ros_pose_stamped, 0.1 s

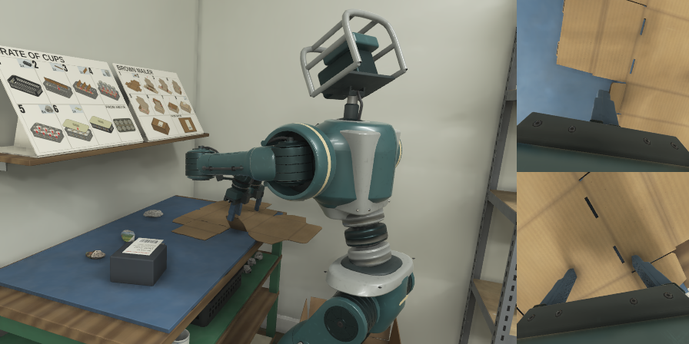R 612 -275 28, 19 -1 -98, -8 -100 0, 101. L 487 -37 78, 25 7 -97, 24 -97 -1, 0. Base. Camera -435 928 518, 63 -75 -19, -76 -65 6
right_pose: {position: {x: 0.6117, y: -0.2751, z: 0.0284}, orientation: {x: 0.995, y: -0.040, z: 0.096, w: 0.003}}
right_gripper: {position: 0.1008}
left_pose: {position: {x: 0.4871, y: -0.0374, z: 0.0777}, orientation: {x: -0.984, y: -0.119, z: -0.129, w: 0.019}}
left_gripper: {position: 0.0000}
base: {forward: 0.0000, left: 0.0000, turn_left: 0.000}

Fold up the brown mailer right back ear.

right_pose: {position: {x: 0.6107, y: -0.2743, z: 0.0174}, orientation: {x: 0.995, y: -0.040, z: 0.091, w: 0.001}}
right_gripper: {position: 0.1010}
left_pose: {position: {x: 0.4945, y: -0.0647, z: 0.0857}, orientation: {x: -0.985, y: -0.116, z: -0.128, w: 0.017}}
base: {forward: 0.0001, left: -0.0002, turn_left: 0.000}
